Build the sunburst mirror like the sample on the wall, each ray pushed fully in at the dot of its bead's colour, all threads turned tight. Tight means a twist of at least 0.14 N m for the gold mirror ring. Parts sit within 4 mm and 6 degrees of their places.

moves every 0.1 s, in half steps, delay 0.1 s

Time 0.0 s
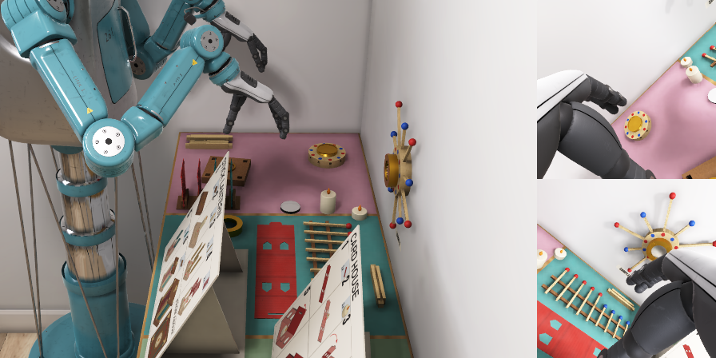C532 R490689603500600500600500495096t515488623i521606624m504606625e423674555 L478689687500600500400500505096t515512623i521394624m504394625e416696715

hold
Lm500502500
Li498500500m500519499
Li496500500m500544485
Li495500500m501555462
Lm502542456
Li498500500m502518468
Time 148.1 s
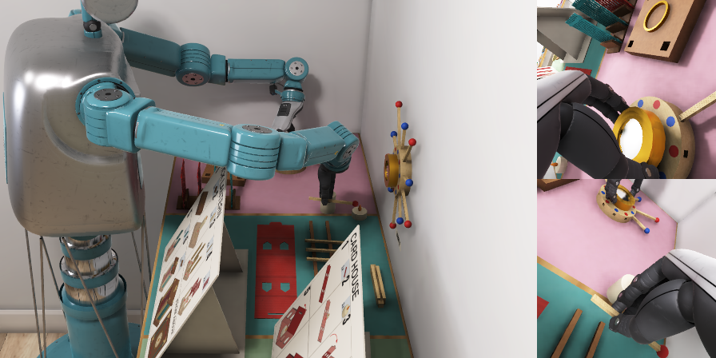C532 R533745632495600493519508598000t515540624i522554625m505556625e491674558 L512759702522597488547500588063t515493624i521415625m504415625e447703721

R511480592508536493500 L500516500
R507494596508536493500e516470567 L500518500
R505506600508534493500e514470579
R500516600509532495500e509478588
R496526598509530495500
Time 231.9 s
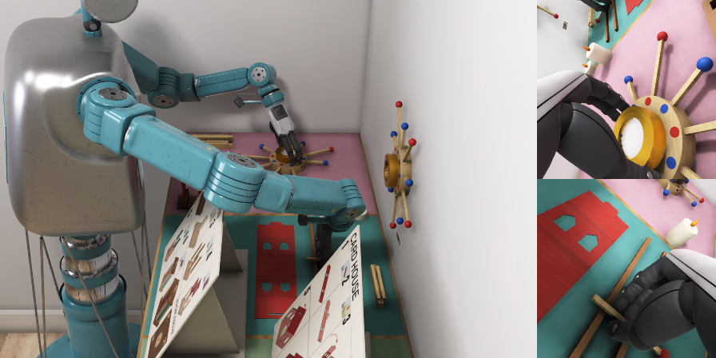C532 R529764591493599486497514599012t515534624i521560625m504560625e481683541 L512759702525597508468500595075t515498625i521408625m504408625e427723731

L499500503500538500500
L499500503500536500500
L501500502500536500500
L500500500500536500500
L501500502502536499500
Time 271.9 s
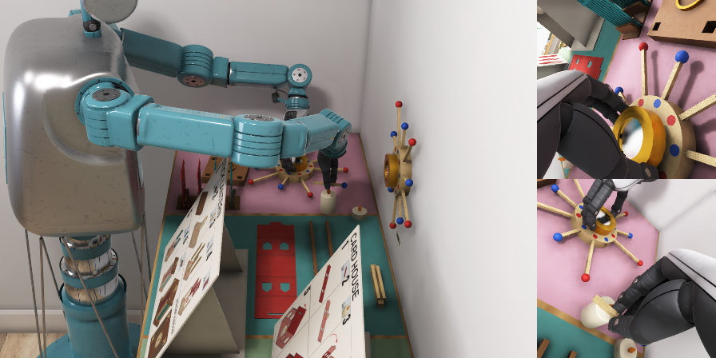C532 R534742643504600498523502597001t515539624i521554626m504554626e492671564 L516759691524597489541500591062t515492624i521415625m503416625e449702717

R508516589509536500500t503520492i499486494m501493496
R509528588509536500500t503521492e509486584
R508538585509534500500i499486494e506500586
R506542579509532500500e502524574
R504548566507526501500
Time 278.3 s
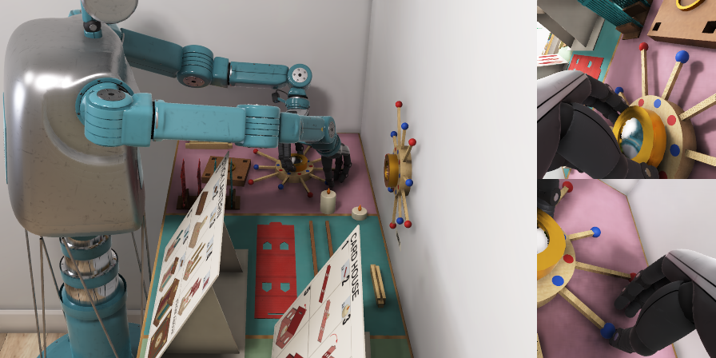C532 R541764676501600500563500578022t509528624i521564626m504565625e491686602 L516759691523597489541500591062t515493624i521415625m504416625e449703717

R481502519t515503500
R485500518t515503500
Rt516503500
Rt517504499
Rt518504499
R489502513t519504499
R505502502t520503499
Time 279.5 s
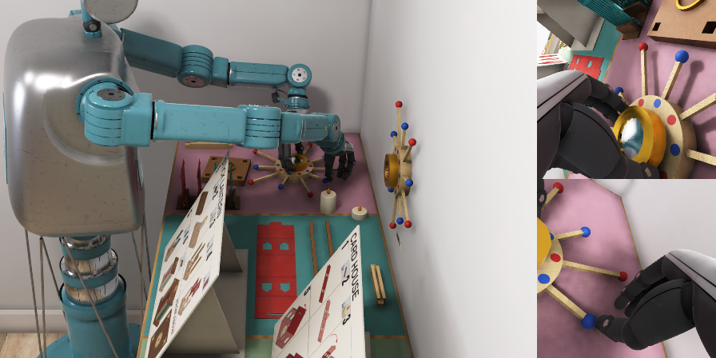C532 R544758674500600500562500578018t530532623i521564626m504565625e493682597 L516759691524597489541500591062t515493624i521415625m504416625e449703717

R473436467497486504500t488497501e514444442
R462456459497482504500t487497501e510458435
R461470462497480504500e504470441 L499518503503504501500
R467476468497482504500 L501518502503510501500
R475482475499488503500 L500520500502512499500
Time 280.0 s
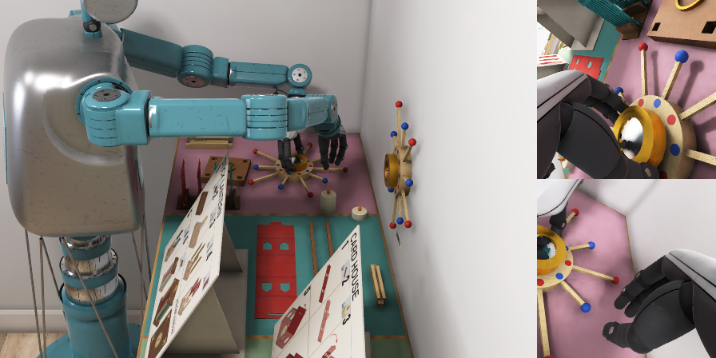C532 R536744665499600498550502586020t516529624i521564626m504565625e495671583 L516759691523597489543500591062t516493625i521415625m504417625e451700715

R483490482499492503500 L498518501502512499500
R492496490499494503500 L497518504
R499500498
L496518502
hold
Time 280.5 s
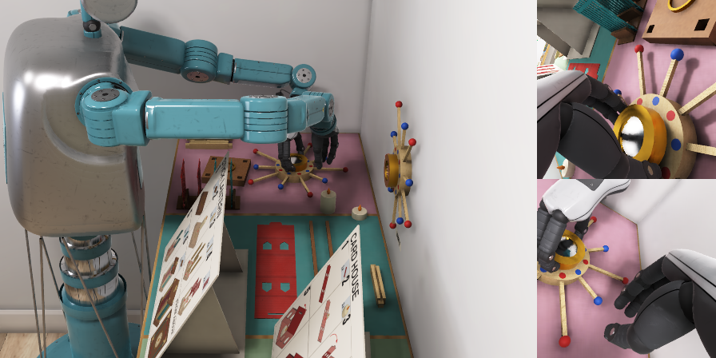C532 R532741661497600497545503589020t516529624i521564626m504565625e495670579 L516759691523596487547500588062t518492625i520414625m504417625e453697712

R503502501
hold
R504502500
hold
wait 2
L498508501t499489500i500507500m500504500
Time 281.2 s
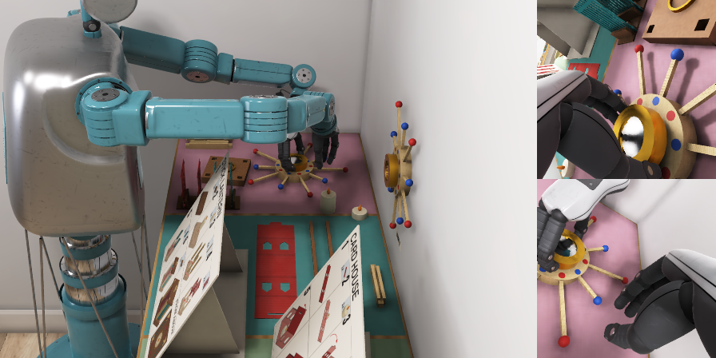C532 R532742661497600497545504589020t516529624i521564626m504565625e495670579 L516759691523596487547500588062t518492625i520414625m504417625e453697712

L500498500500500500500t501500500i500501500m500501500
L500496500t500501500i500499500m500499500
Lt499502500i500498500m500498500
L500498500t499502500i500498500m500498500
Lt499502500i500497500m500497500
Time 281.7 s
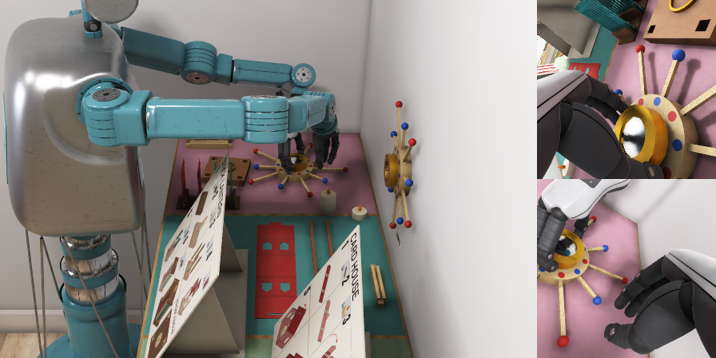C532 R533742661497600497545504589020t516529624i521564626m504565625e495670579 L516758691523596488547500588067t518495625i520412625m503414625e452698714

Lt499507500i500493500m500491500
L500498500t498505500i500495500m501492500
L500484500t498504500i501497500
L498464501t498501500
L494442501
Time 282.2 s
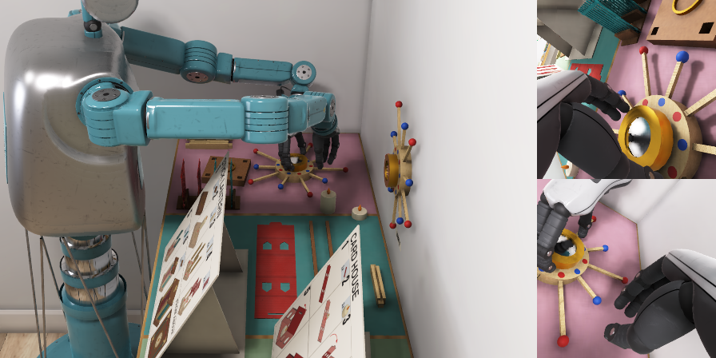C532 R533742661497600497545504589020t516529624i521564626m504565625e495670579 L516754691523596487547500588080t516501625i521406625m504406625e451699716

L487426500e485504543
L482426501e485502543
L478434501e486498542
L478446501e487492539
L478454501e489488534
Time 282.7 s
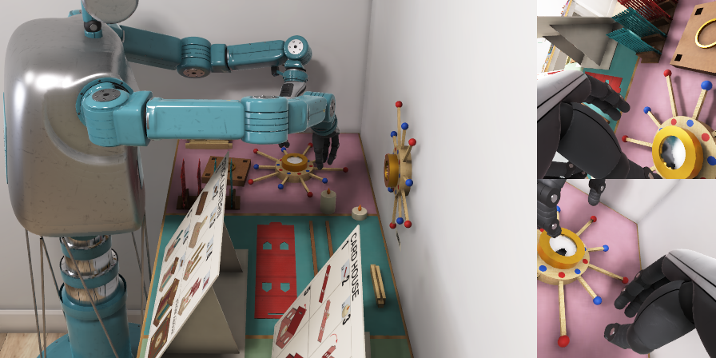C532 R533742661497600497545504589020t516529624i521564626m504565625e495670579 L512736691524596488547500588080t516501625i521406625m504406625e447699727

L482466501e491488525
L488478500e494490519
L495488498
L498496501
hold
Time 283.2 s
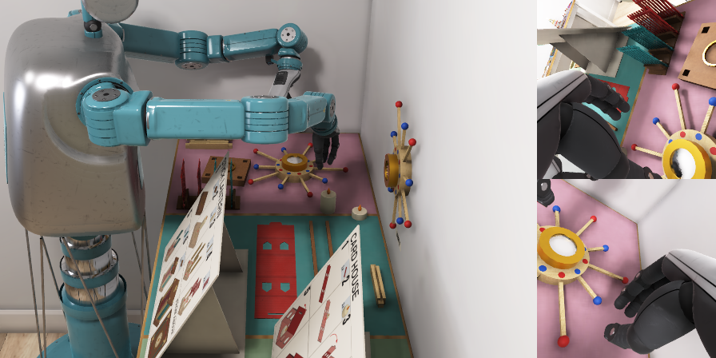C532 R533742661497600497545504589020t516529624i521564626m504565625e495670579 L509731691523596487547500588080t516501625i521406625m504406625e446697731

hold
hold
hold
hold
hold
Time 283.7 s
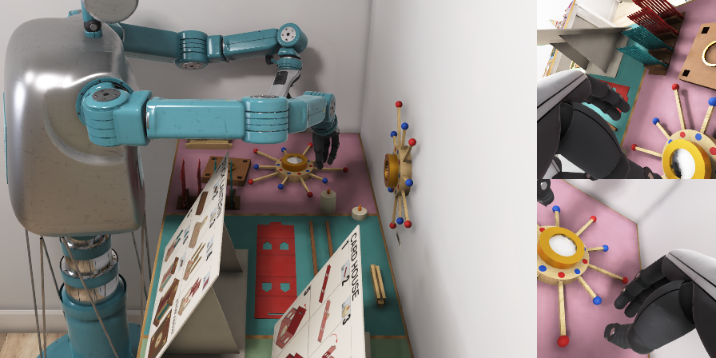C532 R533742661497600497545504589020t516529624i521564626m504565625e495670579 L509731692523596487547500588080t516501625i521406625m504406625e446697731

hold
hold
hold
hold
hold
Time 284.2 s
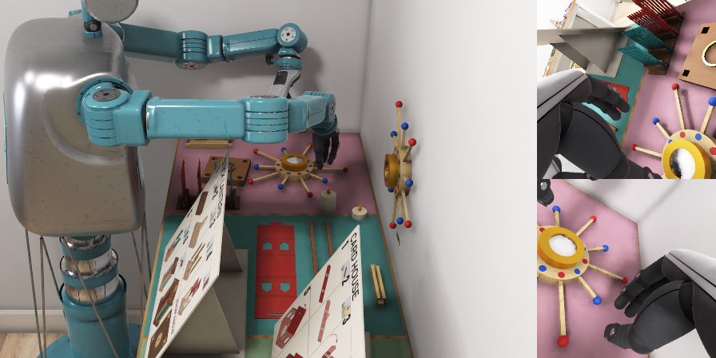C532 R533742661497600497545504589020t516529624i521564626m504565625e495670579 L509731692523596487547500588080t516501625i521406625m504406625e446697731

done
